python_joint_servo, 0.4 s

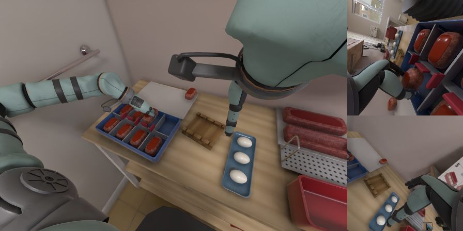R joints 142 45 -83 121 -113 100 -105, 341 22 302, 0 0 -100, 100 0 0, 81, tips 13 -10 103, 18 89 104, 3 90 105. L joints 30 94 -33 114 -70 52 78, 435 319 72, 40 -3 -92, 5 100 -1, 21, tips 13 -15 104, 13 -60 105, 5 -37 54. Torso joints 238. Base. Head 26 41. Camera 136 39 491, 59 33 -74, 43 -90 -6
right.servo_j([2.470, 0.778, -1.449, 2.111, -1.965, 1.753, -1.825])
right.gripper.move(0.081)
right.move_thumb(0.013, -0.010, 0.103)
right.move_index(0.018, 0.089, 0.104)
right.move_middle(0.003, 0.090, 0.105)
left.servo_j([0.515, 1.647, -0.572, 1.986, -1.220, 0.902, 1.363])
left.gripper.move(0.021)
left.move_thumb(0.013, -0.015, 0.104)
left.move_index(0.013, -0.060, 0.105)
left.move_middle(0.005, -0.037, 0.054)
torso.move(0.238)
base.move(0.000, 0.000, 0.000)
head.move(0.452, 0.715)

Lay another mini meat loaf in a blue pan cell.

right.servo_j([2.470, 0.779, -1.449, 2.112, -1.965, 1.754, -1.825])
left.servo_j([0.496, 1.579, -0.618, 1.954, -1.265, 0.872, 1.332])
left.gripper.move(0.007)
left.move_thumb(0.013, -0.021, 0.104)
left.move_index(0.014, -0.054, 0.104)
